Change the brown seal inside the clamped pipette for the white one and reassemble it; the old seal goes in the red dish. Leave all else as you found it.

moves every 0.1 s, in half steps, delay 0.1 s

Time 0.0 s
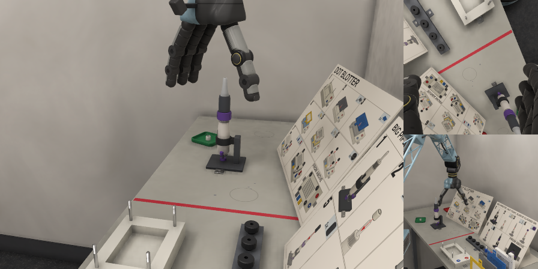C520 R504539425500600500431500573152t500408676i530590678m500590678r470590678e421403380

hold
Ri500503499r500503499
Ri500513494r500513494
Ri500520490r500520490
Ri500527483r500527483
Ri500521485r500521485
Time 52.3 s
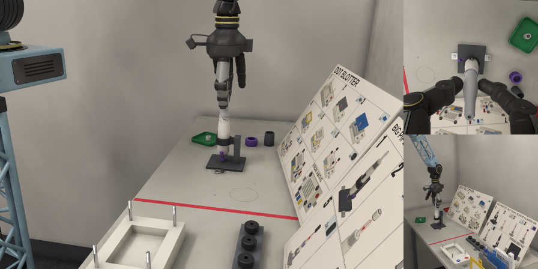C520 R514563487500600500523500597022t500476676i530622659m500521678r470625657e444402475

R500498500t500507498i500501499m500490496r500494505
R500490500t500510497i500498502m500484494r500493506
R500480500t500510496i500495504m500484494r500490508
R500470500i500493505r500493505
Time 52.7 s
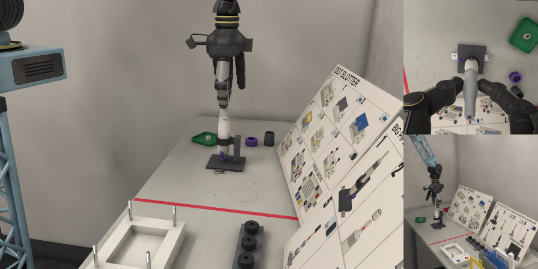C520 R514561487500600500523500597017t500478675i530616664m500519677r470615665e443401475

R500460503t500510497i500494505r500495503
R503444511i500496502r500498501
R508434528i500499501
R518444558i500497502
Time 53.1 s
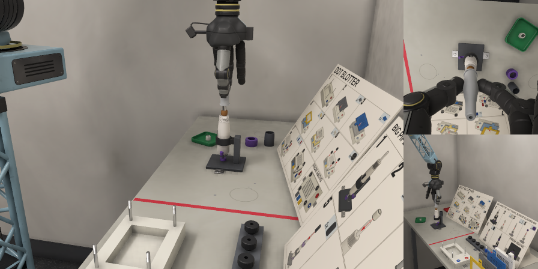C520 R515552488500600500523500597017t500478675i530608670m500519677r470604673e437397476

R528464585i500494503r500504497
R533486602i500497502
R533502605i500498501
R532524601i500497502
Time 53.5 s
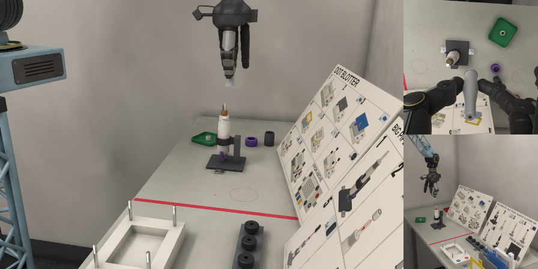C520 R520546505500600500523500597017t500478675i530605672m500519677r470602674e439398484

R529544592i500498501
R521572569
R512592544
R507606518i500499500
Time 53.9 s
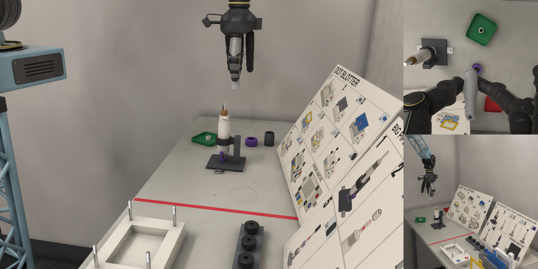C520 R525557522499600500523501597017t500478675i530603673m500519677r470602674e451407493

R503610506
R500612500t500510496i500497501
R499610499i500496502
R499602499
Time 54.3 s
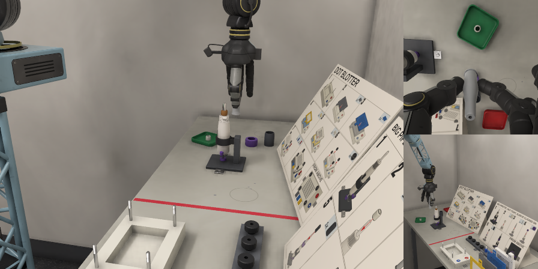C520 R526582523499600500523500597017t500479675i530599674m500519677r470602674e463419497

R499590499i500496502
R500568500
R500548500
R500528500
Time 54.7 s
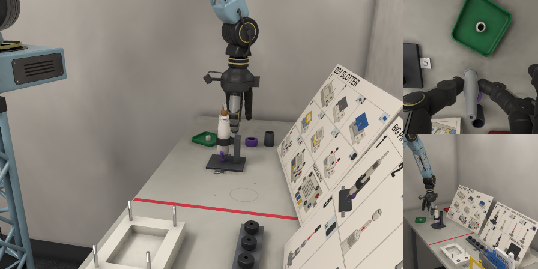C520 R526596523499600500523500597017t500479675i530596676m500519677r470602674e470428499

R499516499
hold
hold
R500500500
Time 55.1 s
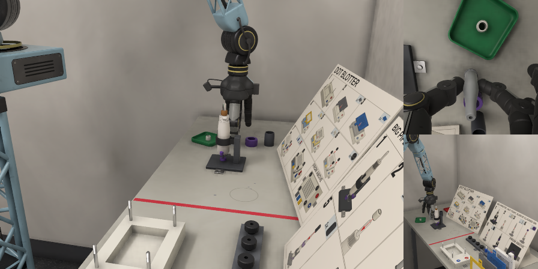C520 R526599523500600500523500597017t500479675i530596676m500519677r470602674e471430500

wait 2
Rt500505499m500492498r500503498
R500498500t500500499m500499500r500501500
Rt500499500m500501500
Rr500501499
Rt500499500m500500499
Ri500502499m500501500
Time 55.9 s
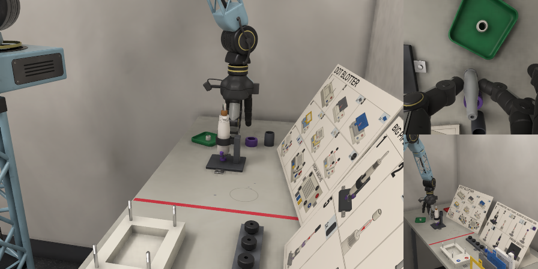C520 R526598523500600500523500597021t500477675i530596676m500521678r470601674e471430500

R500498500t500495500i500505497m500505500r500505497
R500492500t500495500
R500474500i500510494r500509495
R500450500i500515491r500513491
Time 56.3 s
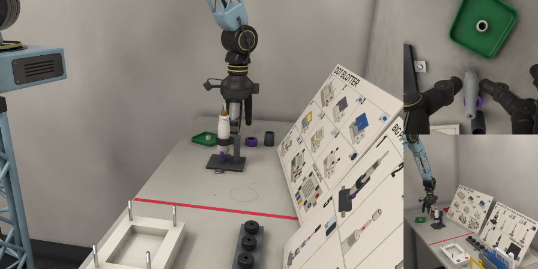C520 R526597523500600500523500597029t500473675i530600674m500525678r470605672e470428499

R499422499i500515490r500513491
R499402499t500499500i500513491r500510492
R497390500i500510492r500507494
R499386499i500508494
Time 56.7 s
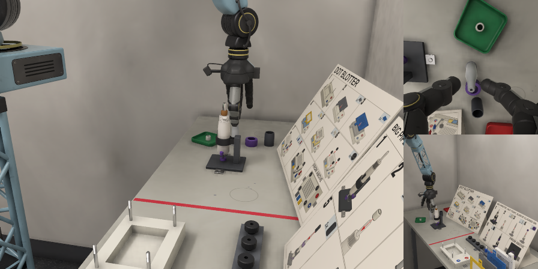C520 R526578523500600500523500597031t500471675i530619661m500526678r470618663e461417496

R496386487i500505496m500501500
R492392469i500503498r500505496
R481412440r500505496
R472438418
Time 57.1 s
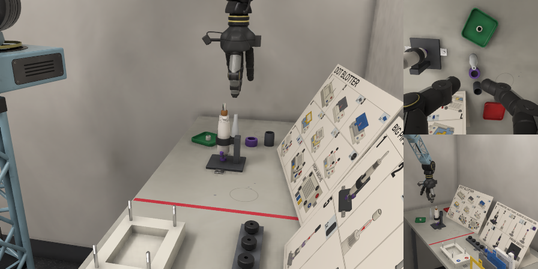C520 R525559519501600500523500597032t500471675i530625657m500527678r470622659e448404490

R467468398e458468443
R466490391e469478443
R467514389r500502498
R470532401
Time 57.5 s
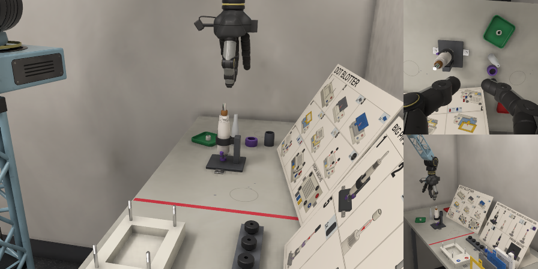C520 R517553496500600501523499597033t500471675i530625657m500527678r470623659e440399479

R478558432
R490574465
R499568490
R500550497
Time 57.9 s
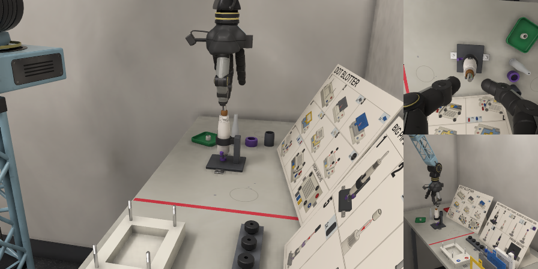C520 R514566487500600500523500597033t500471675i530625657m500527678r470623659e447403475

R499524501
hold
hold
hold
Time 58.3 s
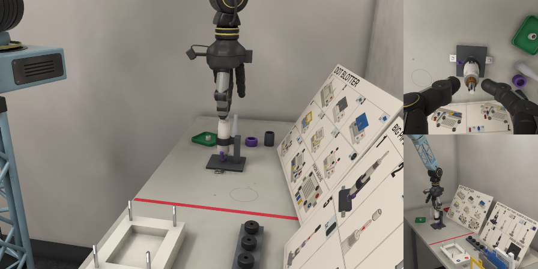C520 R514569487500600500523500597033t500471675i530625657m500527678r470623659e449405475

R500500500t500501500m500499500r500502498
R500502500t500504500m500496500
Rt500508500m500492500
Rt500510500m500490500
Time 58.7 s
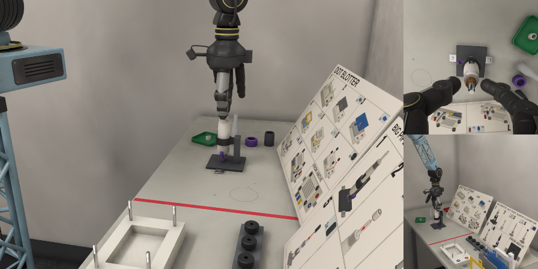C520 R514570487500600500523500597026t500475675i530625657m500523678r470622660e449405475

Rt500501500m500499500
Rt500504499i500498501m500494498r500501499
Rt500501500i500500499m500498500r500503497
R500498500500502500500t500504501i500501499m500497501
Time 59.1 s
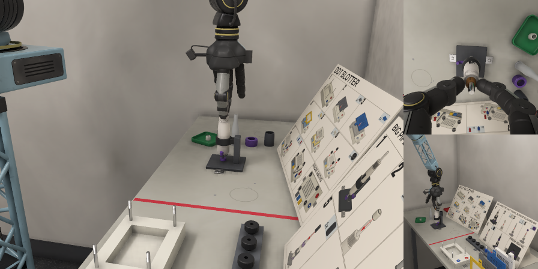C520 R514570487500600500523500597015t500479675i530623658m500518677r470621660e449405475

R500488500500508500500t500503501m500502501
R500476500500516500500t500499500m500499500
R500454500500520500500t500502498i500497503m500493497r500502498
R504438501500522500500t500506497i500493506m500486495r500498502
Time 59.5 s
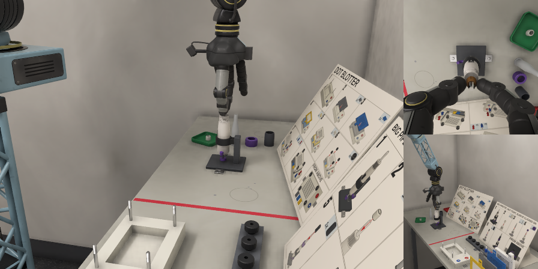C520 R514563487500600500533500594013t500480675i530624658m500517677r470620661e446403476

R534434506500520500500t500508497i500493506m500486495r500494505
R568444512500520500500t500508497i500492506m500488495r500492506
R596472523499520501500t500509497i500492506r500492506
R607498535499522501500i500492506r500494504
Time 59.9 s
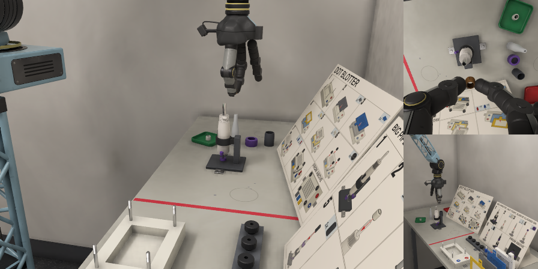C520 R526554489500600500545500589011t500481675i530615665m500516677r470613667e445402479

R607512549500522500500i500492505m500488496r500494504
R603512562501520499500i500492505r500494504
R596510569501520499500i500492505r500494503
R593508574499520499500i500492505m500487495r500496502
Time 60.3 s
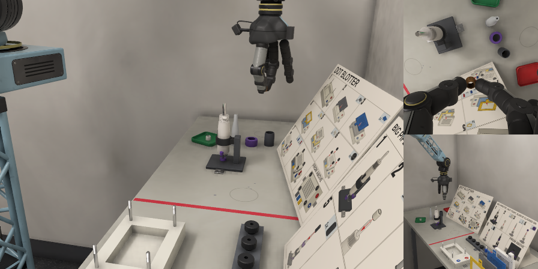C520 R547556500499600500558500582011t500482675i530605671m500516678r470605672e459413486

R591508581499520499500i500494503r500497502
R588508584500520497500i500497501r500495503
R586508581500520497500i500498501r500496502
R586508581501520499500i500497501r500499500
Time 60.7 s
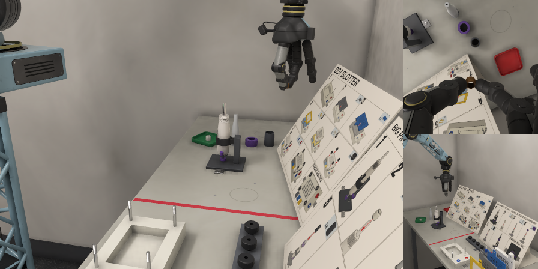C520 R565558516499600500569501572011t500482675i530599675m500516678r470600675e469427497

R586518581501520499500r500499500
R580534576500520497500i500497501r500498501
R565564560500520497500
R546588544500520497500i500499501r500497501
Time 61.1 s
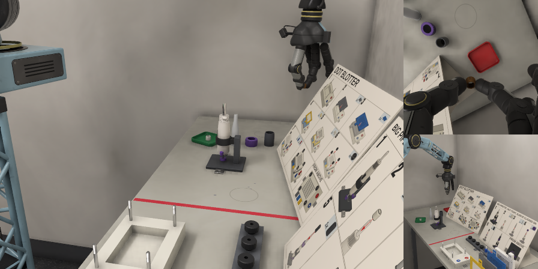C520 R581564531499600500579501562011t500482675i530596676m500516678r470599675e480445506

R527606524501520499500
R511606509501520499500
R500588500i500499500r500498501
R499564499500504497500
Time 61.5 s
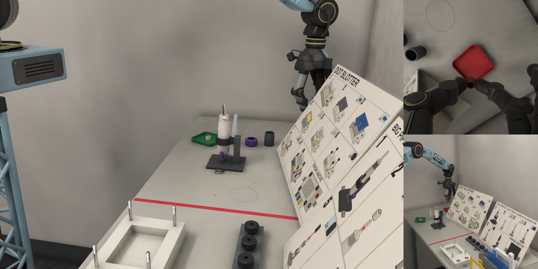C520 R584586535499600500586501551011t500482675i530594677m500516678r470595676e486461510

R499534499
hold
hold
hold
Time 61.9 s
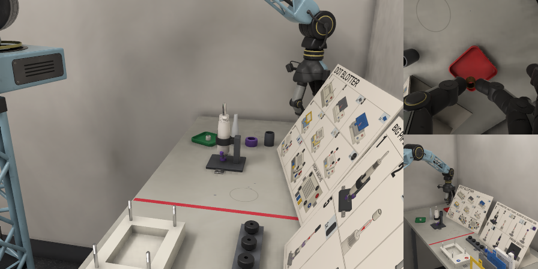C520 R584589535500600500586500551011t500482675i530594676m500516678r470595677e486463511

hold
R503530500
R506556500
R506572500
R504560501
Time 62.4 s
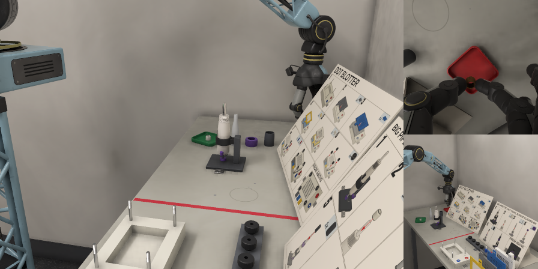C520 R585596535500600500586500551011t500482675i530594676m500516678r470595677e489469511

R500540500
R500526500
hold
hold
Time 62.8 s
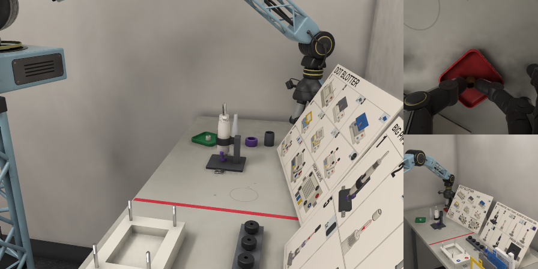C520 R586604535500600500586500551011t500482675i530594676m500516678r470595677e490474511

hold
Rt500506498m500490496
Rt500502499m500497499
Rt500499500m500501500
hold
Rt500499500m500501500
Rt500499500m500501500
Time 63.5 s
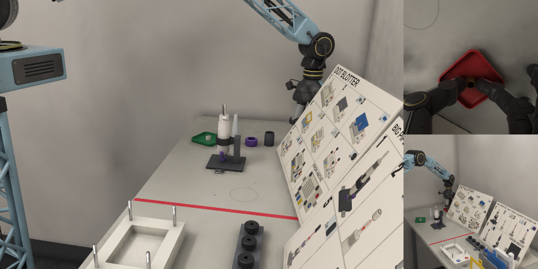C520 R585604535500600500586500551014t500480675i530594676m500518678r470595677e490474511

R499498501t500497500m500503500
R499492501t500494500i500510495m500506500r500510495
R500472500t500493500i500517491m500506500r500517491
R499448499t500496500i500517490m500504500r500519489
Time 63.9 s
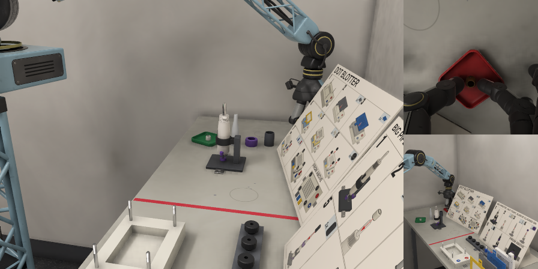C520 R585602535500600500586500551024t500475675i530603672m500523678r470603672e489472511

R490422501500490500500i500516489m500501500r500516489
R479410507500478500500i500514489r500512491
R452418517500472500500i500511492r500509492
R423438522500472500500r500506495
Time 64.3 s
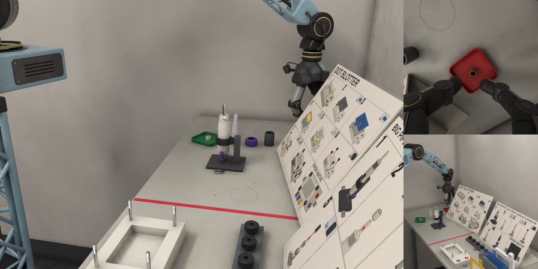C520 R579585537501600500577499563027t500474675i530623658m500524678r470621660e484457510

R402466529499472501500i500503498r500503497
R395484530499472501500r500505496e458420500
R392498530500472503500r500503497e460432500
R392500527500472503500r500502498e460438502
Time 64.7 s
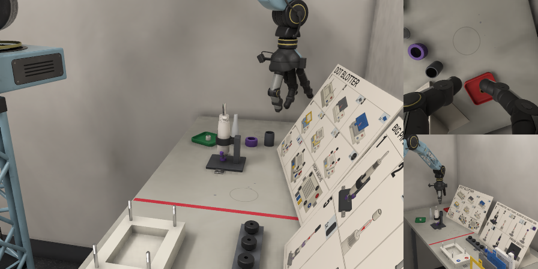C520 R561581542501600500565499576027t500474675i530624658m500524678r470624657e475439511

R391500529500472503500
R389500527499472501500
R390500519500472500500
R388500509501472501500
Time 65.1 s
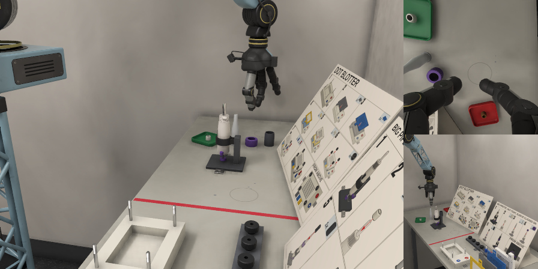C520 R535581547501600500547499588027t500474675i530624658m500524678r470625657e466428512

R388500492500472503500
R393500476499472501500
R404502454499472501500
R416508437500472503500
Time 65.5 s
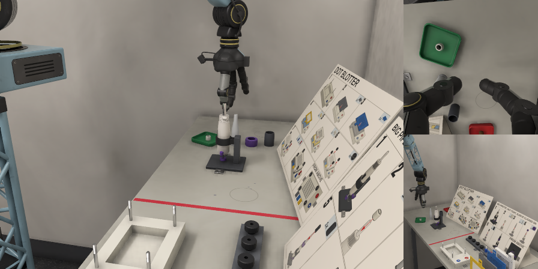C520 R517582543501600500530500595027t500474675i530624658m500524678r470625657e458418509

R434530433500472503500
R451552444500472503500
R471560467499472501500
R487554484499474501500
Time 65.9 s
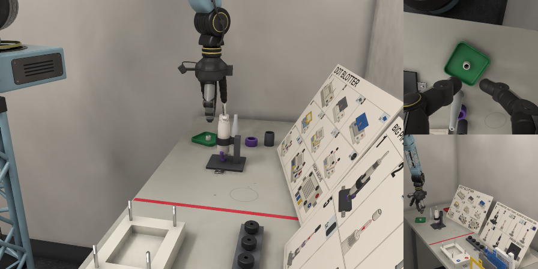C520 R506590532500600500511500599027t500474675i530624658m500524678r470625657e460418504

R497530494500484500500
R499512499
hold
hold
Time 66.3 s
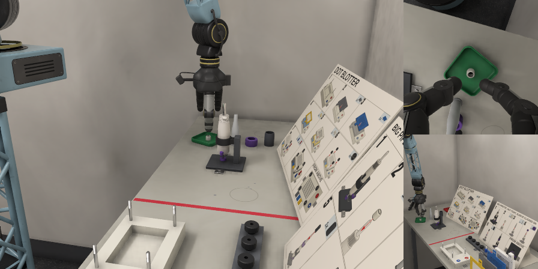C520 R505594532500600500504500600027t500474675i530624658m500524678r470625657e463421504

hold
R501520499
R500540500
R500548500
R500540500
